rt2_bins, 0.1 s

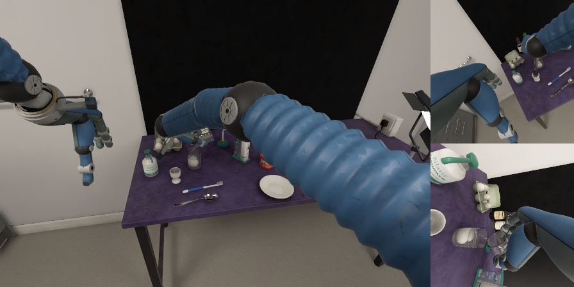R 997 -87 163, 31 -69 -65, 94 33 10, 62, tips 27 30 198, 42 119 199, 11 116 199, -19 69 90. L 692 254 305, 0 0 -100, -100 0 0, 154, tips 27 17 196, 37 -167 198, 7 -168 200, -22 -169 194. Camera 112 -13 690, 83 -14 -53, -17 -99 0

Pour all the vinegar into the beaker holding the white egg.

0 128 130 128 121 127 131 176 128 128 128 128 128 128 128 128 128 128 128 128 128 128 128 128 128 128 0 128 128 128 128 128 128 128 128 128 128 128 128
